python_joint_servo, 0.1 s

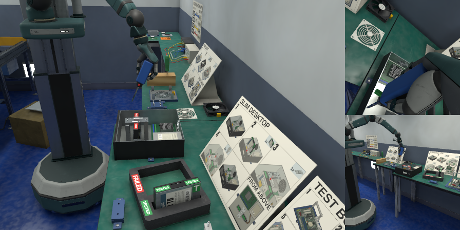R joints -44 58 70 34 -22, 527 446 260, -6 -36 -93, 44 83 -35, 36, tips 16 21 124, 21 71 124, 5 73 125. Torso joints 857. Base. Camera 1652 250 661, -85 25 -47, 27 96 2
arm.servo_j([-0.760, 1.014, 1.219, 0.602, -0.376])
arm.gripper.move(0.036)
arm.move_thumb(0.016, 0.021, 0.124)
arm.move_index(0.021, 0.071, 0.124)
arm.move_middle(0.005, 0.073, 0.125)
torso.move(0.857)
base.move(0.000, 0.000, 0.000)

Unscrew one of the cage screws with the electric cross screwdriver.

arm.servo_j([-0.727, 1.006, 1.191, 0.523, -0.290])
arm.gripper.move(0.021)
arm.move_thumb(0.018, 0.061, 0.108)
arm.move_index(0.021, 0.051, 0.118)
arm.move_middle(0.005, 0.054, 0.119)
